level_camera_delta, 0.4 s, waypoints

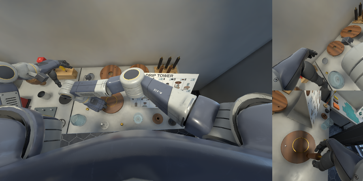R -240 632 181, -25 97 8, 92 26 -30, 30, tips 15 25 124, 24 69 125, 6 69 125, -10 40 66, -21 39 60. L -386 454 290, 1 100 6, -22 6 -97, 96, tips 15 12 123, 21 -106 124, 4 -106 125, -13 -107 122, -28 -104 102. Base. Head -3 66. Camera 767, 0 91 41, 100 0 0

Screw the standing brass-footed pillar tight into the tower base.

R501502500500500500500t500501500i500499500m500500500r500500500l500500500 L500500500500500500500 B500500500
